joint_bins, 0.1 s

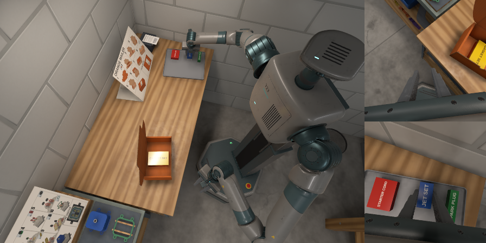R joints -35 46 32 82 35 -73 86, 171 -821 24, -11 -32 -94, -95 32 0, 39. L joints 31 38 -65 135 26 -105 101, 435 173 157, 33 4 -94, 43 -89 11, 36. Torso joints 926. Base. Camera 614 304 1329, -15 -40 -90, -96 28 4

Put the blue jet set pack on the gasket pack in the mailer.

123 128 131 140 129 122 129 73 128 128 128 128 128 128 128 71 128 128 128 128
